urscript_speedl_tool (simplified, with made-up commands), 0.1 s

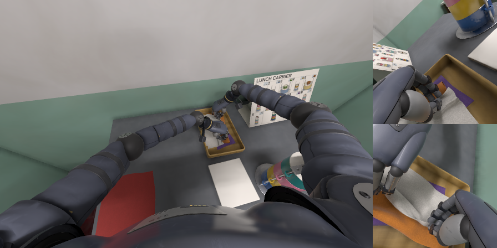R 211 617 498, 25 97 -1, -97 25 1, 0, tips 15 44 122, 21 55 126, 4 53 124, -12 49 122, -28 51 109. L 196 627 349, 24 97 0, -97 24 1, 0, tips 16 -44 122, 21 -58 125, 4 -58 125, -13 -53 122, -28 -56 109. Base. Head -9 54. Camera 666, 0 81 58, 100 0 0

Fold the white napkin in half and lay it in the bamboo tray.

right: speedl(in_tool([-0.001, -0.004, 0.002, 0.00, 0.00, 0.00]), a=5)
right: rq_move(255)
right: set_thumb([-0.006, -0.046, 0.021])
right: set_index([-0.001, 0.035, 0.011])
right: set_middle([-0.002, 0.020, -0.001])
right: set_ring([0.000, 0.031, 0.000])
right: set_little([-0.001, 0.030, 0.000])
left: speedl(in_tool([0.000, 0.000, 0.000, 0.00, 0.00, 0.00]), a=5)
left: rq_move(255)
left: set_thumb([0.000, 0.041, 0.022])
left: set_index([-0.002, -0.012, 0.013])
left: set_middle([-0.003, -0.015, 0.005])
left: set_ring([0.000, -0.021, 0.000])
left: set_little([-0.001, -0.010, 0.000])
set_base([0.000, 0.000, 0.00])
set_head([0.00, 0.00])
